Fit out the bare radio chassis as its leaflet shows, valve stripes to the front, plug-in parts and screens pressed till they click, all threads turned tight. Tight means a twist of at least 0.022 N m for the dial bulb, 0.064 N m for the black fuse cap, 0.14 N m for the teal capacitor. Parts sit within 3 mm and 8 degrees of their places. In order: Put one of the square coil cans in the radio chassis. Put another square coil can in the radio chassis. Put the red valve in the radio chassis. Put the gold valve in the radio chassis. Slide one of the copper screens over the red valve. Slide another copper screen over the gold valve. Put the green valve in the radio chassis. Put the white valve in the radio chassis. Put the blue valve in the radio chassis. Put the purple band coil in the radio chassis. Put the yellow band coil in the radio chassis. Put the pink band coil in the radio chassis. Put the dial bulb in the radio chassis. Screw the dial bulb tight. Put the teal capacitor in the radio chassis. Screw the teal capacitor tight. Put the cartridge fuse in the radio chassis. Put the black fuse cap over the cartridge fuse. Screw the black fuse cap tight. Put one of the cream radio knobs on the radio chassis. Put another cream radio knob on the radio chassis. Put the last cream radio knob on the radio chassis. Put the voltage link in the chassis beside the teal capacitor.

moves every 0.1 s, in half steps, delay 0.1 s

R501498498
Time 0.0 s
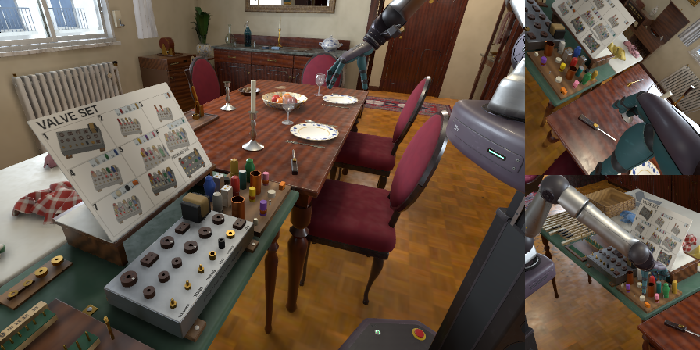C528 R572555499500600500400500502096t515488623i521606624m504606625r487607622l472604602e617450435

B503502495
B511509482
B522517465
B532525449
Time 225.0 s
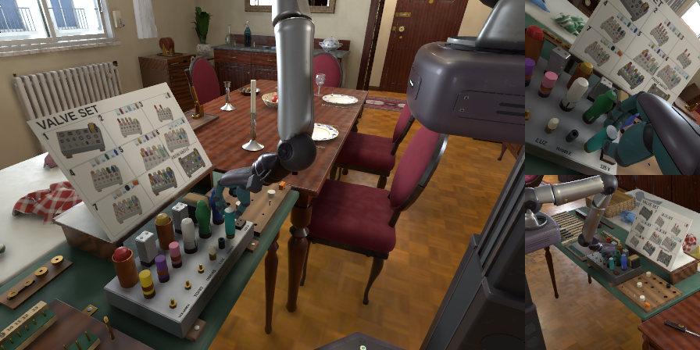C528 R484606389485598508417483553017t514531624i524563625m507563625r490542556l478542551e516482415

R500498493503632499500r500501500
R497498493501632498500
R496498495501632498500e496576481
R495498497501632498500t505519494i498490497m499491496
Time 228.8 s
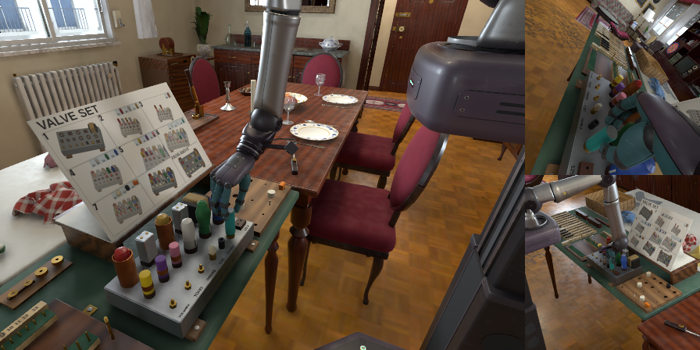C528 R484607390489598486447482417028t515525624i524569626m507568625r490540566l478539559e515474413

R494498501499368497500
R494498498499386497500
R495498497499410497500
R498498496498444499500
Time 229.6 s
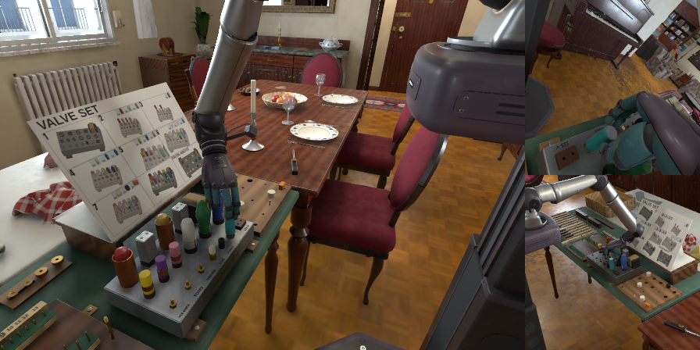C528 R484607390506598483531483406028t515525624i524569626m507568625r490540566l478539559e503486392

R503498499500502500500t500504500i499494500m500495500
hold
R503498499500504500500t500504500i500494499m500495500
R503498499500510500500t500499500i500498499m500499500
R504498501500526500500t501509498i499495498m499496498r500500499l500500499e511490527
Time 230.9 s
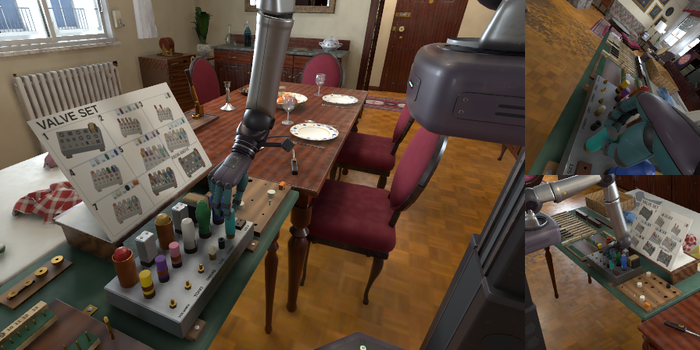C528 R484607389489598486443482420017t514530624i523562625m506562625r490540560l479540554e514474411

R507498497498604499500r500501498l500501498
R505498496498600499500
R505498496500600500500
R506498494503606499500r500501498l500501499
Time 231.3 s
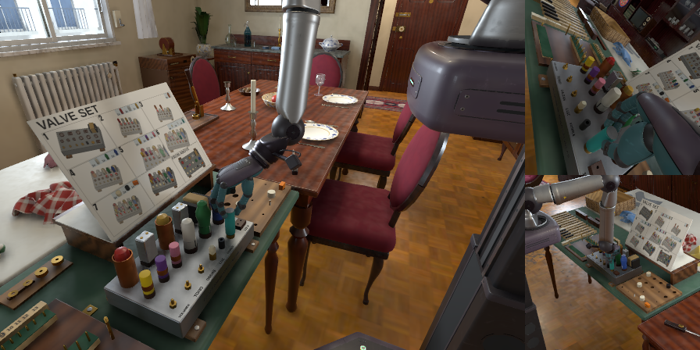C528 R484607389483598493407482469017t514530624i523562625m506563625r490541558l479541552e524475423

R506498494503612499500
R504498493503620499500
R504498493503626499500t505523492r499502499
R502498494503628499500
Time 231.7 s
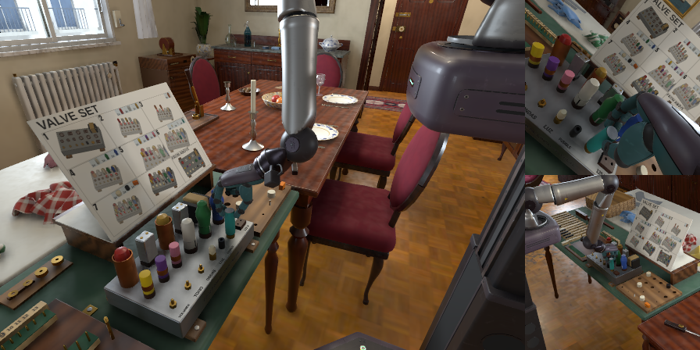C528 R484607389483598504406483529017t513530624i523562625m506563625r490542556l478542551e518481417

R502498494504630498500e475570466
R500498493501632498500
R499498494501632498500t504521493
R498498496501632498500e496580478
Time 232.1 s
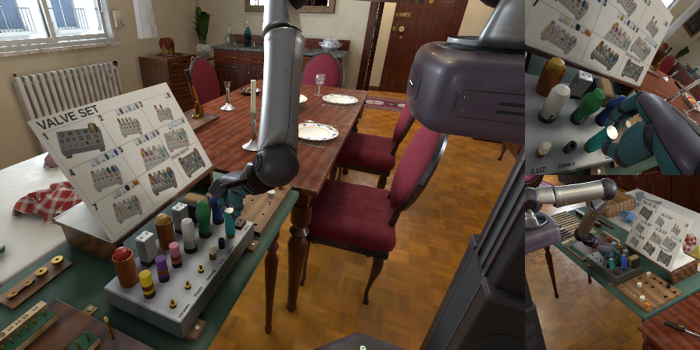C528 R484607389491598514449483585017t514531624i523562625m506563625r490543556l478542551e514491412

R497498498501632498500
R497498498501634498500
R496498499501630498500
R497498501503612499500t503520493i498488496m500490496
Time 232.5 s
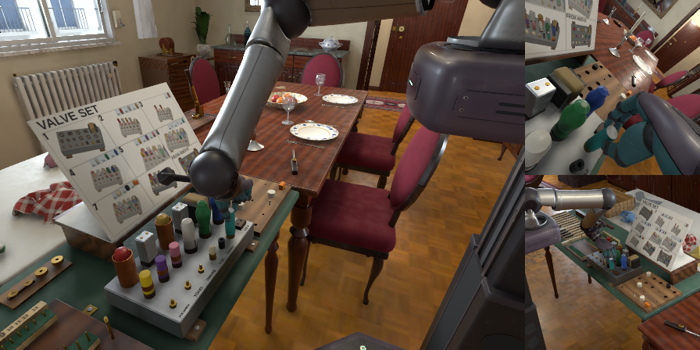C528 R484607389504599516521483596017t515531624i523563625m506563625r490543556l478542551e514503409

R499498502503588499500e497526483
R500498500502554501500
R500498500502528501500t503519493
hold
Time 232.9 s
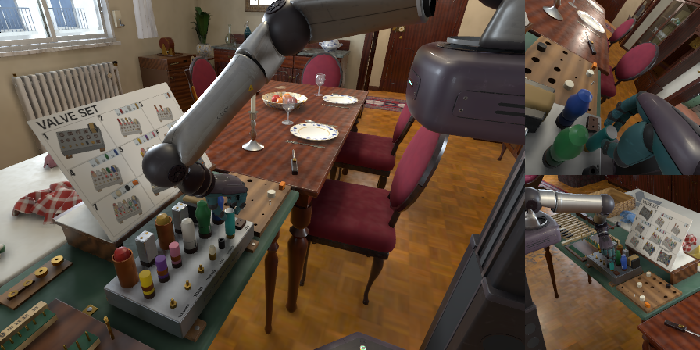C528 R484607389512598512568483571017t515531624i524563625m506563625r490543556l478542551e514509407

hold
hold
R501498498502478501500t501515495i499490497m500492497
R502498497502454501500t500505499i500496499m500497499
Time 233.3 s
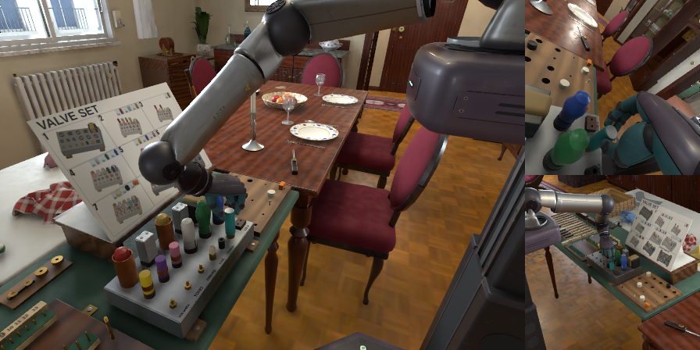C528 R484607389513599512571483568017t516531624i524563625m506563625r490543556l478542551e514509406

R505498496502418501500t500499500i500501500m500501500
R505498496502392501500t499497500i499503500m500503500
R507498497502374501500t499496500i499503500m500504500
R507498500502368501500
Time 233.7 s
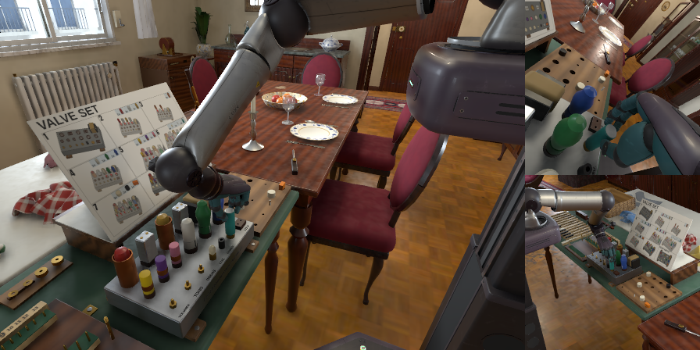C528 R484607388507599515542483589021t516529624i524567626m506565625r490543556l478542551e512504407

R509498501500366500500e496430509
R511498502500366500500e501428513
R511498502500366500500e508434517
R511498502500366500500i500501500r500498504l500499503e511432519
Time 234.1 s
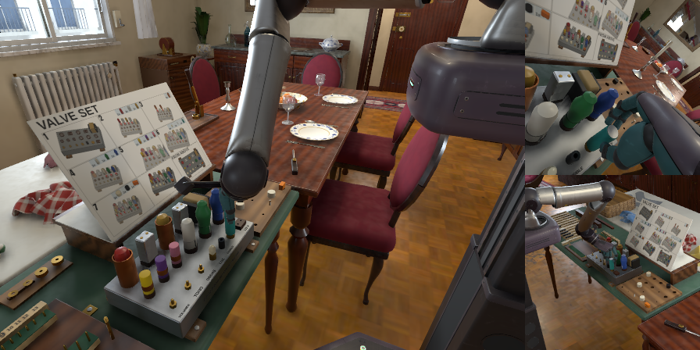C528 R484607388494598516469483593026t515526624i523568626m506568625r490543556l478542551e511492408

R509498504500368500500e520438528
R508498506500368500500t500499501m500501500r500498507l501498506
R507500507499372502500
R506500509499376502500r500500503l500500503
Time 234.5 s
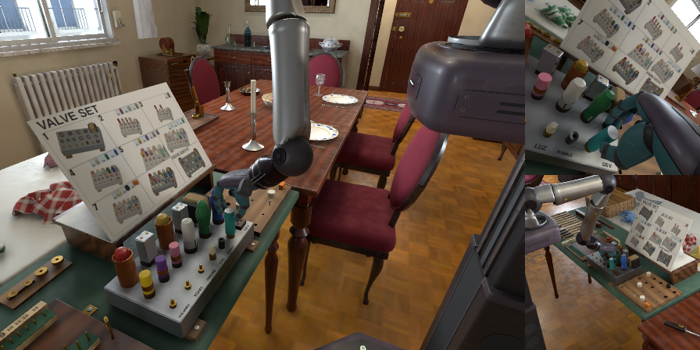C528 R484607388485598508413483547027t515526624i523569626m506568625r490541560l478540555e513482411

R505500511499386502500r500500502l500500502
R503498509500392500500r500500502
R502498508500400500500
R500498507500404500500r500500501l501500501e512488511
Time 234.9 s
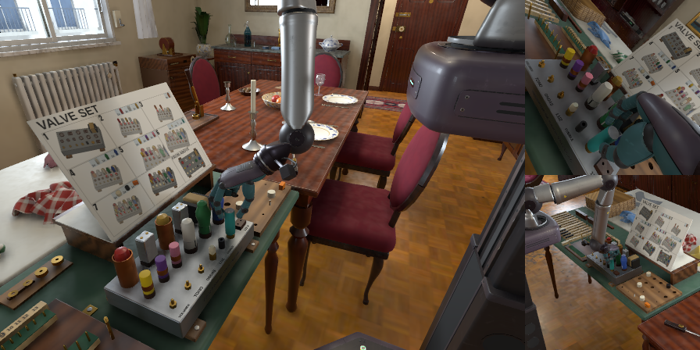C528 R485607389482598497403482482028t515525625i523569626m506569625r490541565l478539558e519475418

R499500509500402500500e470494465
R497498508500394500500e442500432
R495498504498382499500e426516409
R496498502499374497500
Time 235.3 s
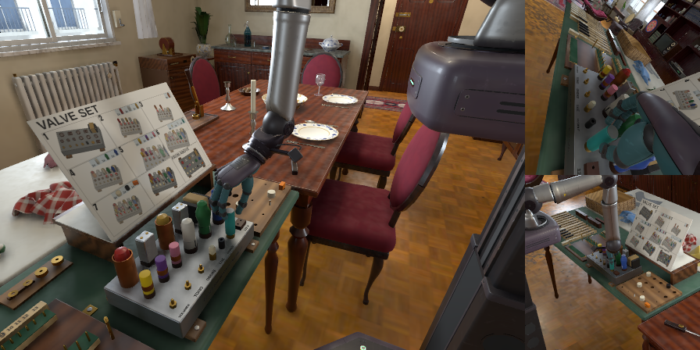C528 R485607390486598489428482433028t515525625i523569626m506569625r490541565l479539559e517473415

R496498502499368497500
R494498501499370497500
R494498498499386497500
R495498497499410497500
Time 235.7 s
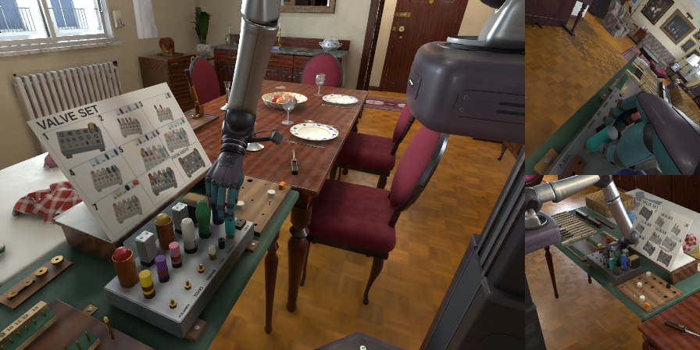C528 R484607390497598483491483402028t515525625i523569626m506569625r490541566l479539559e507480400

R498498496499444497500
hold
hold
hold
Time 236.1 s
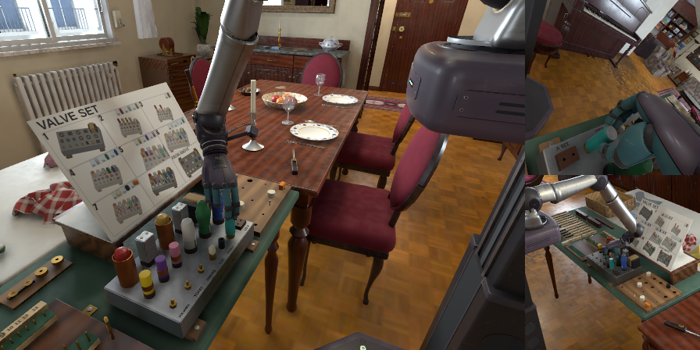C528 R484607389506598483530482406028t515525625i523569626m506569625r490541566l479539559e502486392

hold
Rt500506500i500493500m500495500
R501500498499502502500
R503500499499504502500m500495500
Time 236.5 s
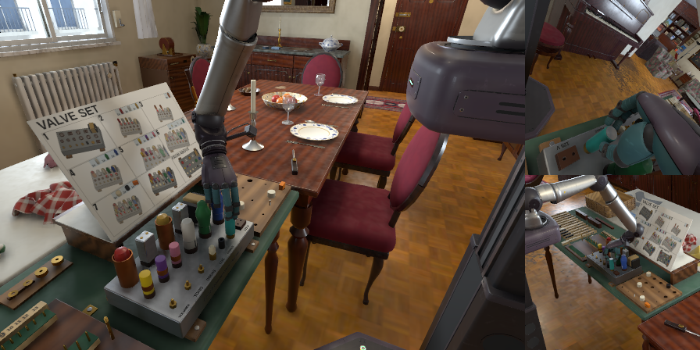C528 R484607389506598483531482406023t515528625i523565626m506566625r490541566l479539559e502486391

R503500499500510500500t500506498i500497499m500499499
R503498499500526500500t501515495i499493497m500496497r500500498l500500498
R504498501500548500500t502521493i499490497m500493497r500500497
R507498500500578500500t502522492i498489496m500492497r500500497l501500497e528460558
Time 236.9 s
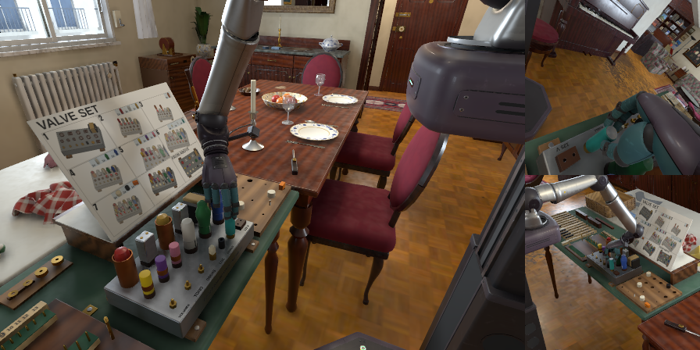C528 R484607389505598483523482404018t515530624i524563625m506563624r490541564l479539558e503485392

R509498501500604500500t503524492i498488496m499491497r500500497
R510498500500622500500t504524491m499491496r500500497l501500498
R509498497499628502500l500500498
R509498497501628503500r500500497l500500498
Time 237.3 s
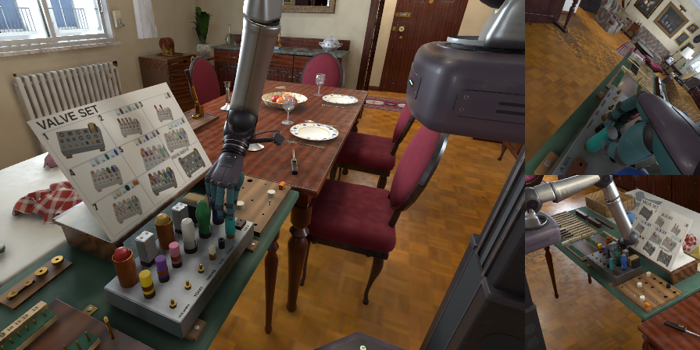C528 R484607390494598483466482407017t514531624i524562625m506563624r490541561l479540555e508478403

R507498497500622500500e585484603
R507498497500612500500t504523492i498489496m500492497r500501497l500501498
R505498496498604499500
R506498494500600500500t504521493l500501498
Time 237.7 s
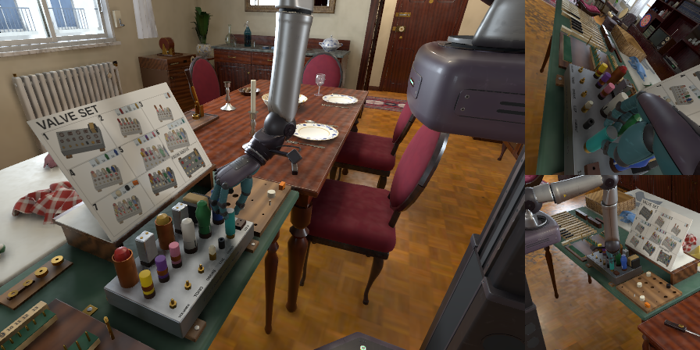C528 R484607389484598491416482450017t514531624i524562625m506563624r490541558l479540553e520474419

R505498496501602498500t504520494i498490497m500492497r500501499e479520481
R504498493501606498500t505519494m500493497l500501499
R504498493503612499500i498491497r500501499
R503498492503620499500t505517494r499501499
